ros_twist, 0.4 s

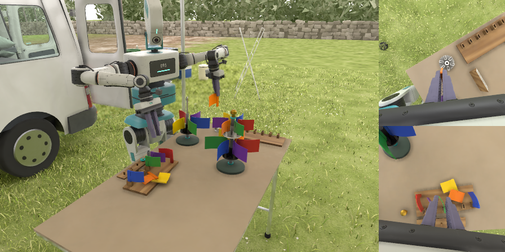R 487 -349 998, 29 2 -96, 8 -100 0, 20. L 347 285 1042, 3 20 -98, 99 -13 1, 5. Base. Camera 1439 -1085 1527, -65 66 -38, 71 70 -1

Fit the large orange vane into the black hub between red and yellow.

right_twist: {linear: {x: 0.000, y: 0.000, z: 0.000}, angular: {x: 0.00, y: 0.00, z: 0.00}}
right_gripper: {position: 0.020}
left_twist: {linear: {x: -0.091, y: -0.185, z: 0.105}, angular: {x: -0.02, y: 0.00, z: -0.56}}
left_gripper: {position: 0.000}
cmd_vel: {linear: {x: 0.000, y: 0.000}, angular: {z: 0.000}}
